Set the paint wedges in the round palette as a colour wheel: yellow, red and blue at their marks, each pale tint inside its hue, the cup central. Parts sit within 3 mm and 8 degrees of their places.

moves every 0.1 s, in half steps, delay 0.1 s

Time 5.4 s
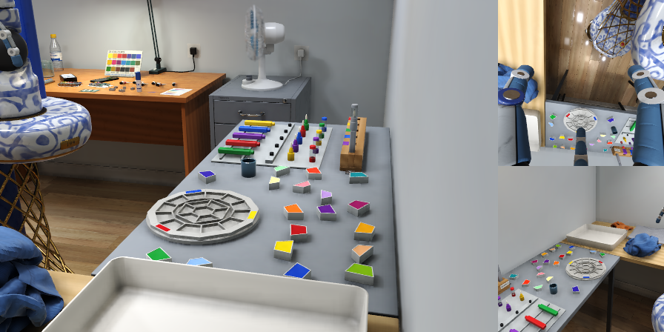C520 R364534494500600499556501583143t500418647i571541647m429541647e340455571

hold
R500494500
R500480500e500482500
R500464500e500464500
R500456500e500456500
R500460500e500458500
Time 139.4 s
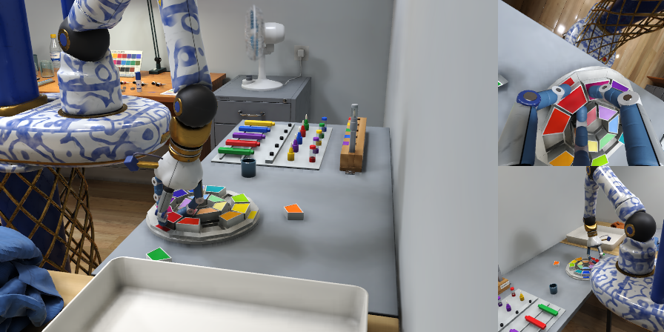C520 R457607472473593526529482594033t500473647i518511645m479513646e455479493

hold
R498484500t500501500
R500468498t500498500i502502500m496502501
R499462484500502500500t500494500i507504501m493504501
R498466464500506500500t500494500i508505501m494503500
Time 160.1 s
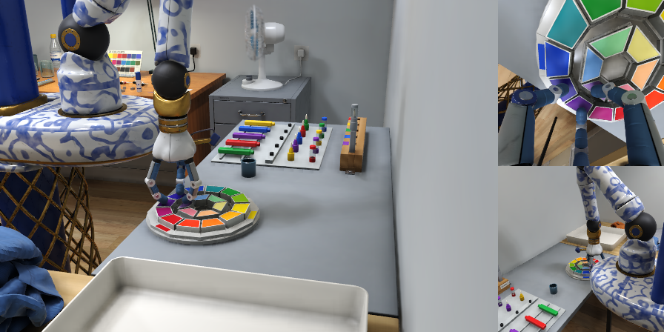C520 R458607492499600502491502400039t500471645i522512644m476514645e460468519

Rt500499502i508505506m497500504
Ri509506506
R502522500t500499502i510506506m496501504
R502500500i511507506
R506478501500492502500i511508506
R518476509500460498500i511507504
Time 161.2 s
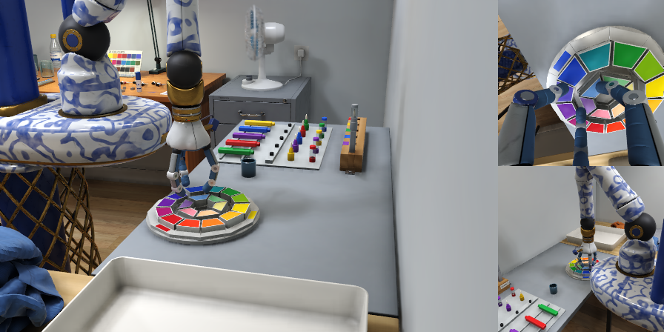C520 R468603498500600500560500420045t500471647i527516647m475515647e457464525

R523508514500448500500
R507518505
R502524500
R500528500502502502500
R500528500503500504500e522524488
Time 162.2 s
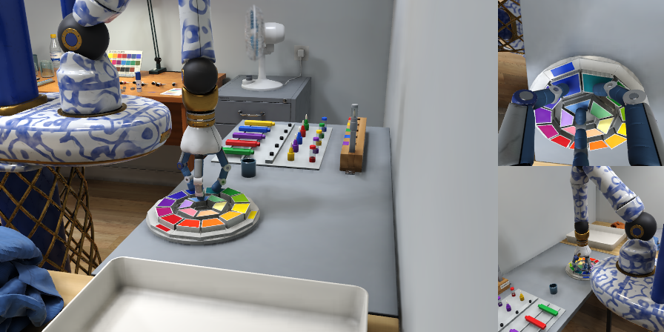C520 R472607501499600501583501444042t500471646i525514645m475514645e461467524

Rt500499502i502502504
Rm499502504
R498528500501502504500i502503504
R498530500499502506500t500498502
R500530500498500511500
R500530500496500513500i503504504m498503503
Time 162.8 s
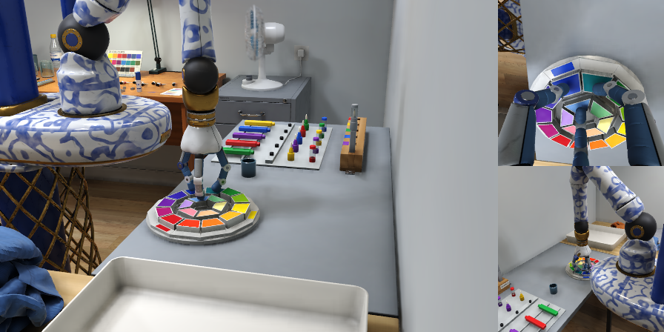C520 R472606501497600500582502443041t500471647i525514645m475514646e462468527

R498530500496500511500
Rt500498500m498504503
R496530499499502506500i504505505
Ri504506505m498505502
Ri505507506
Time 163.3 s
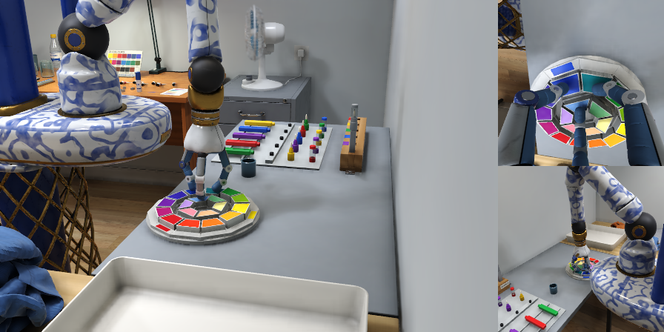C520 R473606501494600497583503444042t500470647i524513645m474513647e464469531

Rm498506502
Ri506508506
R496526499m499507502
R496504499t500500499
R499482496501508506500i508509507
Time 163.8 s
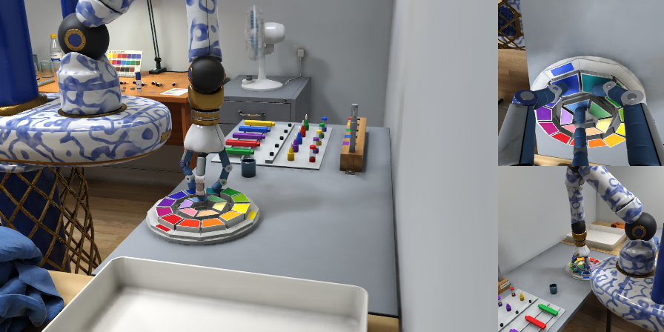C520 R472606501494600498583504444044t500469647i524514647m474517648e463468532

R514480489501540496500t500501499m500500499
R532488484500574486500t500501500i501500499m501496498
R543496478498590488500i497496496
R545500478499592496500i496495495
R545500480500592500500i497497497
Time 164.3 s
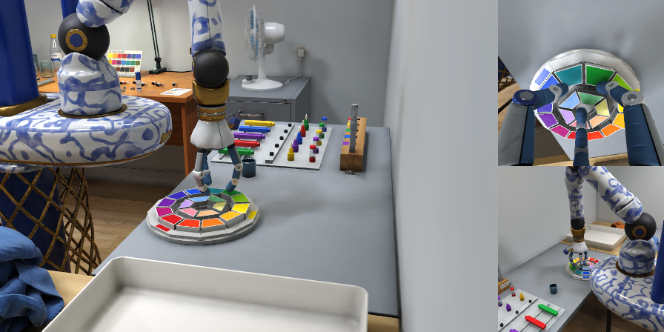C520 R481603497500600500533500406045t500470646i527516648m474515647e465470535

R541500481500586500500
R525508490500554498500
R508518497
R500524500500502500500
R500528498500500502500
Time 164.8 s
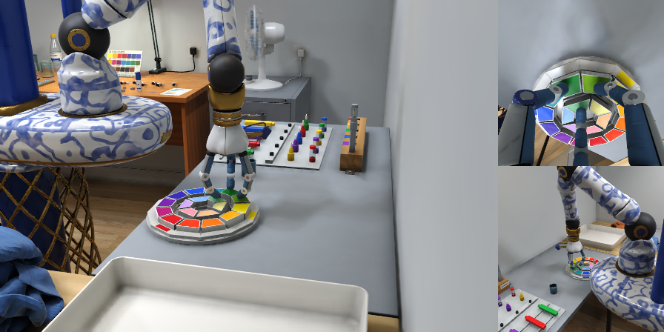C520 R487606494500600500492500400044t500470647i526515646m475515646e471476538

R500528500501500504500e520526499
R500530500501498504500i500500501e518528499
R500530500e515524495
R498530500
R498530500500500502500t500500502i501501503
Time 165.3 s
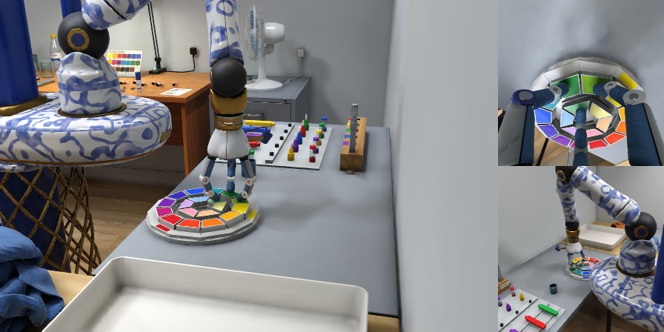C520 R487607494499600501492501400043t500471646i525514645m475515646e473478538

Rm499500502
hold
Rt500499502
Ri501502503
R498530502494500503500m499500502
R500530502490500504500i502502503
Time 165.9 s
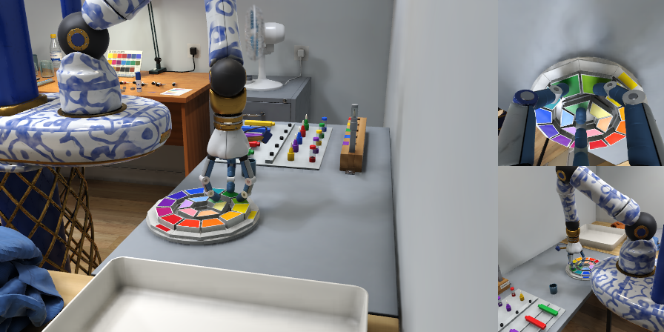C520 R487607494499600500492500400042t500472646i525514646m475515646e472478539

R500530500489498504500i502502504
R500530500490498504500t500498502
R500532498492500503500t500497502m498500501
R500532498
Rt500496503
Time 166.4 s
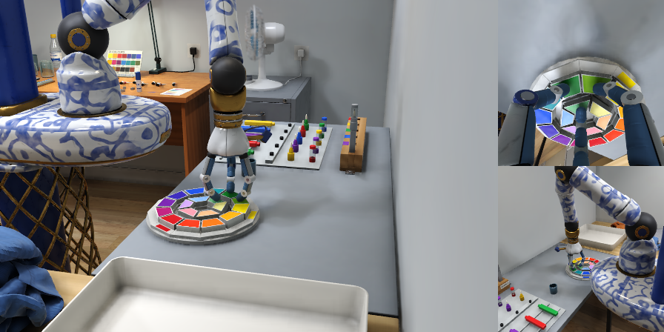C520 R487606495499600496492496400041t500472646i525514647m475515647e472477541

hold
Ri503502502
R500532498t500495503m498500500
R500528498
R500504498i504502502
R499482494497494505500t500494503
R500478480502462502500i502501500m501500499
R501486461510426498500t500501499i499499498
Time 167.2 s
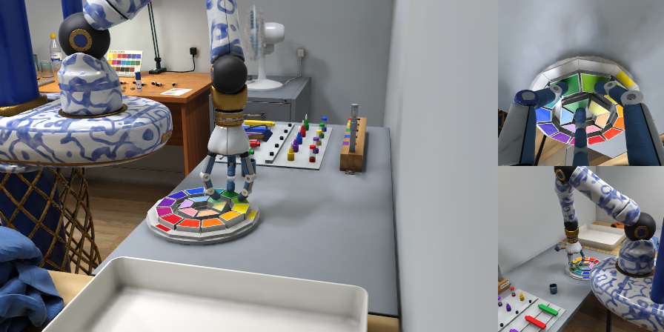C520 R487605494498600496494496400047t500468649i528516649m473515647e471476542

R503496449510410498500t500503498i498499498
R503498449504408499500t500503498i498499499
R502498453500408498500e491500449
R502502455500414500500e492504455
R501510473500448500500e498508466
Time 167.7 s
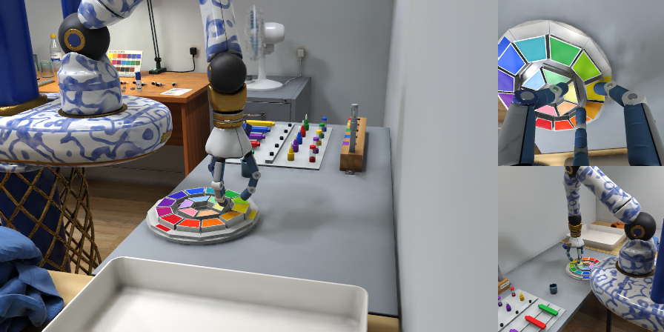C520 R487603482500600500567500426044t500470647i526515647m475515646e468474525

R501518492500482500500
R500524500
R500528500502500502500
R500526500
R500530500503502504500m499500501
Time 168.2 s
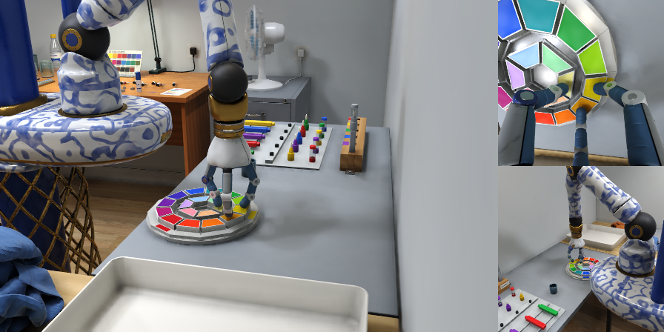C520 R488606478499600501583501444043t500471646i525514646m475515646e468476520

R498530500501502504500
hold
Ri500502502m500501503
Rt500501501
hold
Ri500503503
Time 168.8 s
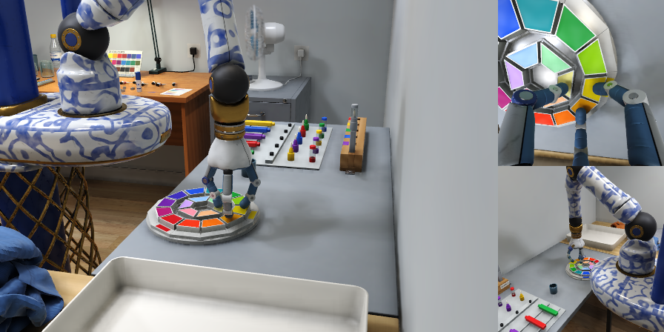C520 R488607478499600501582501443043t500470646i526514645m475514645e469477520

R498524502m499501503
R498492502
R496462503i501504503
R490460502500500498500t500499499i501501500
R479480506497500494500i500499499m500499499
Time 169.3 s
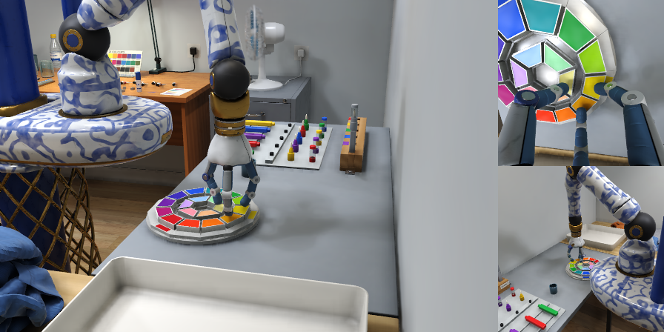C520 R487603478498600501582502443045t500471647i526517648m474516648e467475522

R467498510494500489500m500499498
R454502514489500484500
R446500518489500482500i500499499m500500499
R448500517489500484500
R462502513492500489500
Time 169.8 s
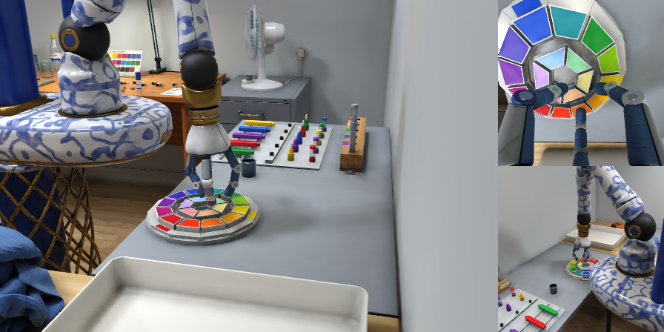C520 R478601481510599494582488444044t500470646i526515647m474515647e455465515

R473502509495500493500
R487508504
R496516501
R500524500
R500526500
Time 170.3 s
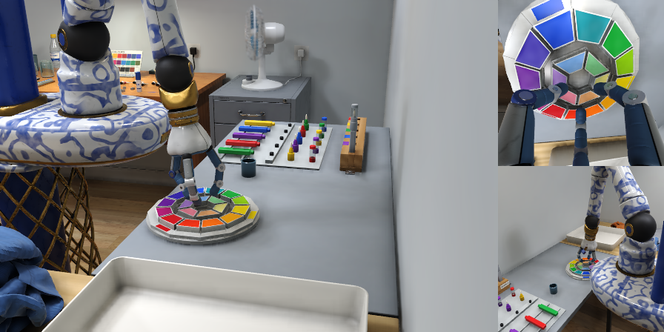C520 R472603483516598489581480445044t500470646i526515646m474515646e442464498

R502522500
R502520500t500499501
R506518497t500496503
Rt500494504
Rt500492505
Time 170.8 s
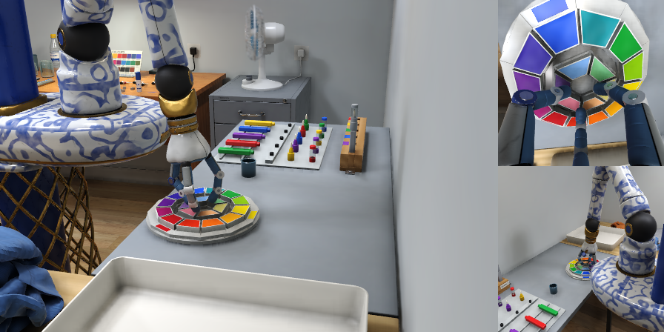C520 R471606484515598490581482444040t500475643i526515646m474515646e442466496

Rt500491506
Rt500490506
Rt500489506
R507514495t500487506
R508502497t500486506
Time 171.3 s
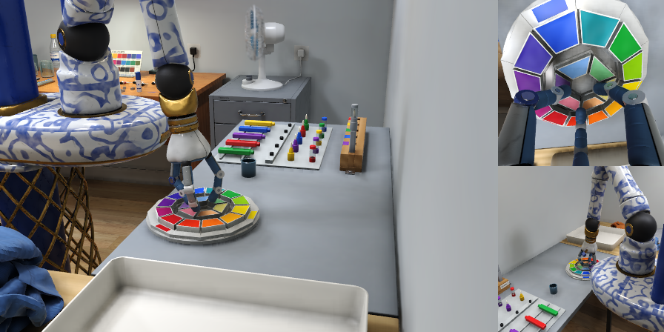C520 R471606484515598490581482444041t500475644i526515646m474515646e443466497

R508486497t500486505
R504478497t500487504
R502474500
R502482500t500505498
Rt500509496
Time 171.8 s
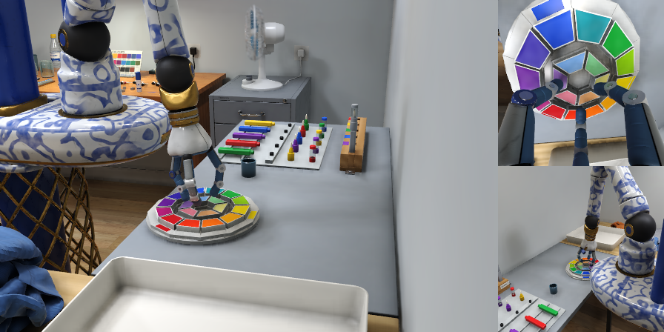C520 R472601483516598489581481445051t500460651i526515646m474515646e442462504

hold
Rt500504498
R500496500
R500482498t500501500
R500470502t500499500i502501500m498501500e510480555
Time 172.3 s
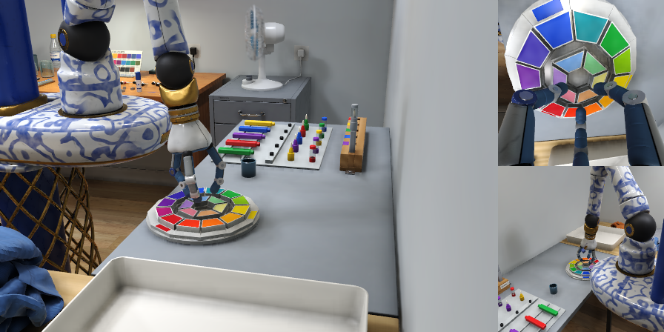C520 R472600483516598489581480445045t500469647i526515646m474515646e442461504

R507476517e516486558
R514490534500500502500e523494553
R525500559503500506500t500499500e536500567
R532500580503500508500e544504590
R539500595503500508500e543508606
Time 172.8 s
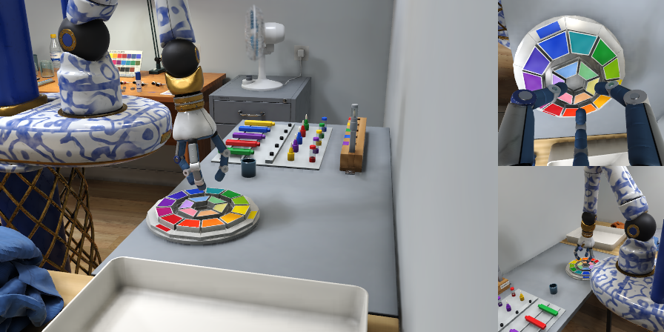C520 R476596493514599491581483444048t500468647i528516646m472516647e450458525

R543500604505500507500
R545500608506500509500
R543500608506500509500
R545500608505500507500
R543500604505500507500
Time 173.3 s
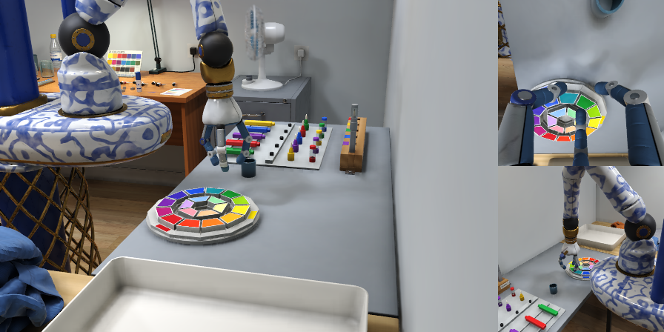C520 R487596521506600495582492443048t500468647i528516646m472516647e455463554

R542500598505500507500
R538502589507500507500
R528506566
R518514544504500501500e507520527
R508522523502500502500e513520516
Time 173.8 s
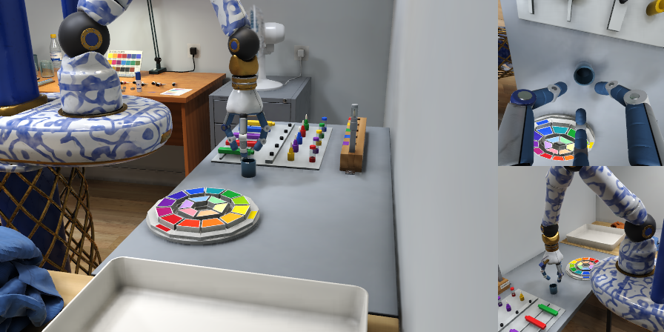C520 R497597544500600499582499443048t500468647i528516646m472516647e456468569

R503524508
R500516500
hold
hold
hold
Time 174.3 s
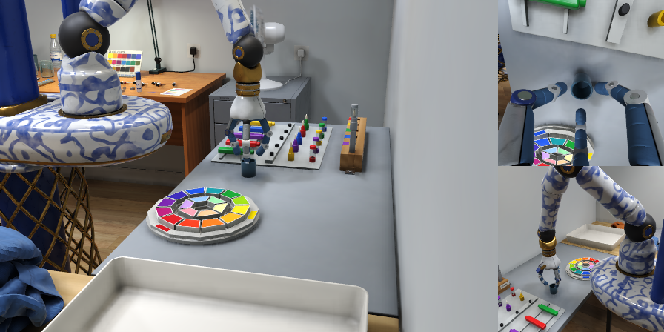C520 R498601546500600500582500443048t500468647i528516646m472516647e458471569

R502504500
R502510502
R502522502
R502530500t500503500i498499500m502499500
R500524500t500502500
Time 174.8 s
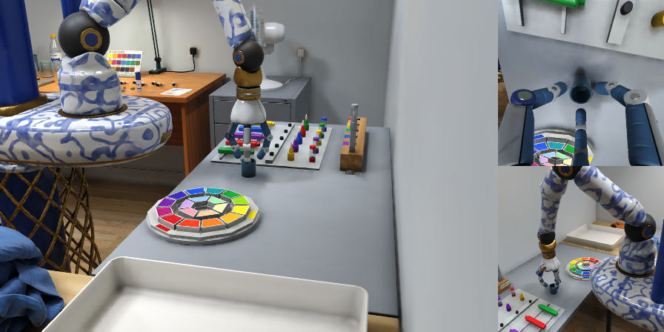C520 R498605546500600500582500443048t500468647i527516646m472516647e461474569

R500514500t500505498i494496498m507496498
Rt500503500i497498500m503498500
Rt500503499i497499499m503499499
Rt500500501i500501501m500500501
Rt500505501i496498501m505497501
Rt500507501i495497501
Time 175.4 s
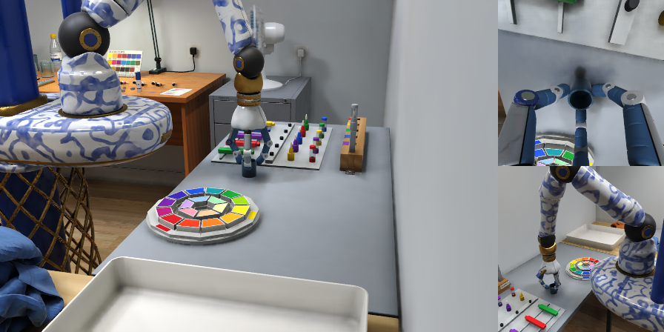C520 R498607546500600500582500443038t500473646i523514646m477513646e463475569

Rt500503499i496497499m504498499
Rt500505497i493495496m508496496
Rt500507496i490494495m511494494
Rm510494495
Ri491496496
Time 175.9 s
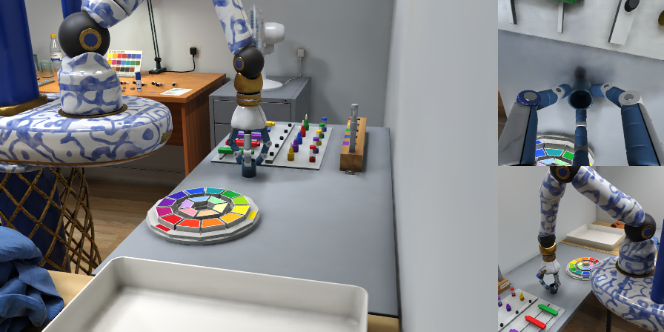C520 R498607546500600500582500443034t500475646i522512646m479512646e463475569

Rm509494496
hold
hold
R498482500
R498464498
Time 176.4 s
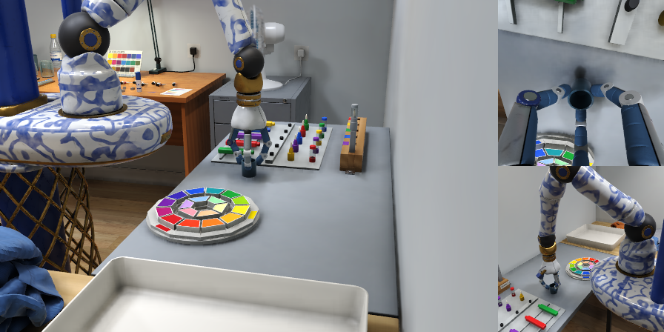C520 R498607546500600500582500443034t500475646i521512646m479512646e463475569

R493452485
R488448468
R477454441
R468464420
R463480407e497480450
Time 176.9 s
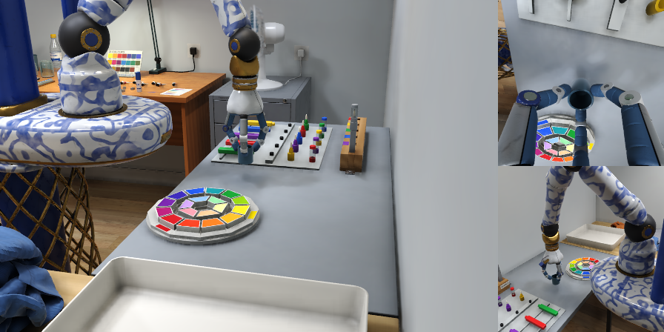C520 R494594537500600500582500443034t500475646i521512646m479512646e455464561

R460494401e509490446
R460500397500500502500e512496439
R460500397
R458500398
R458500398
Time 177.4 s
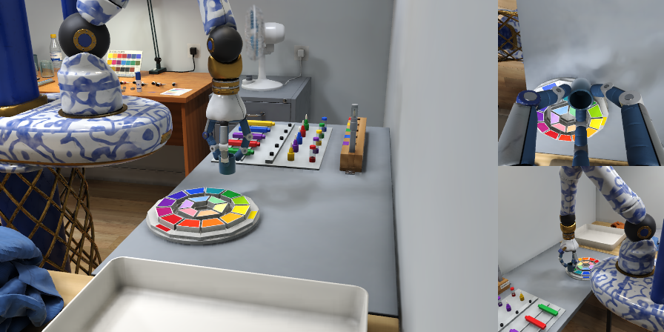C520 R483593509500600501582501443034t500475646i521512646m479512646e457462544

R463500403498500502500
R466502413
R474508435
R483516458
R493520481
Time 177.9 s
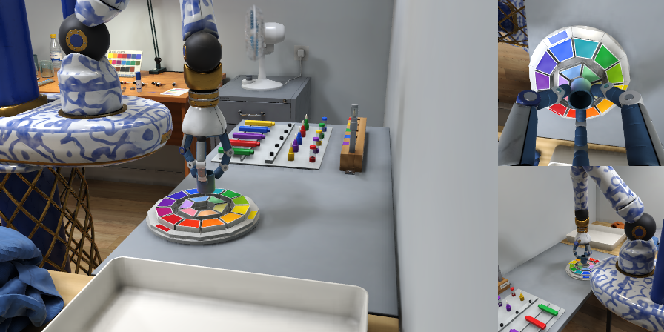C520 R474594487499600500582501443034t500475646i521512646m479512646e459465529

R497520494
R500512500
hold
hold
hold
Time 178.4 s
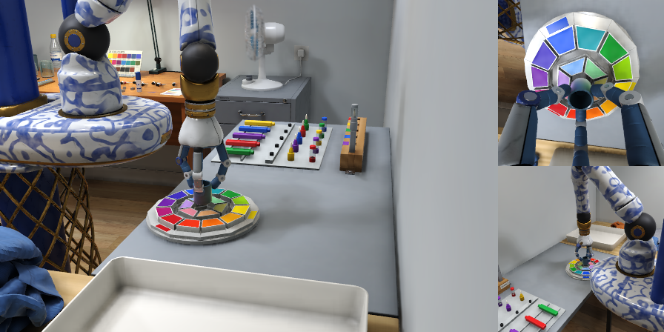C520 R473598485498600500582501443034t500475646i521512646m479512646e460466527

R500508500
R500516500498500498500i490497497m508494496
R500518500e511510494
R498518500
R500518500
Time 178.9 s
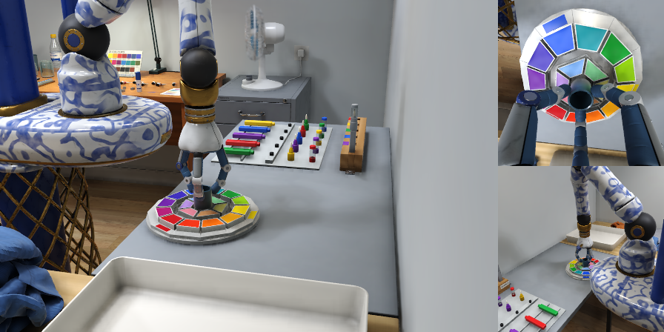C520 R473602485499600499582500443034t500475646i520513646m478512646e463468525

R500516500i492495496m510494495
R500512500
R500508500
R500508500
R500508500
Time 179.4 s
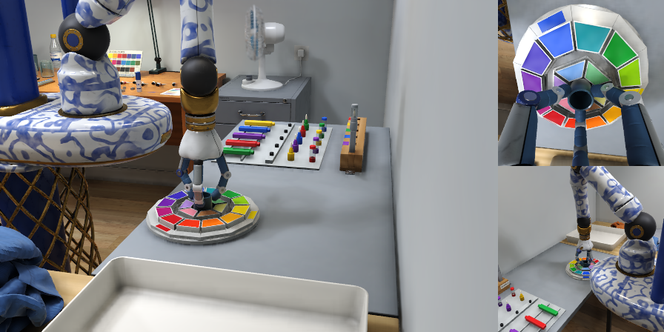C520 R473605486499600499582500443034t500475646i521513646m479511645e464470523

Rm508495497
hold
hold
R500496498
R500488498
R500482500
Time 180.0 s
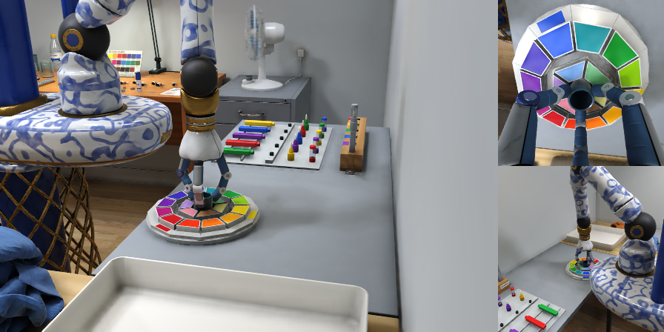C520 R473604485499600499582500443034t500475646i521513646m479512645e463470524

R498480500
R500480500
R500482500
R500488500
R500496500
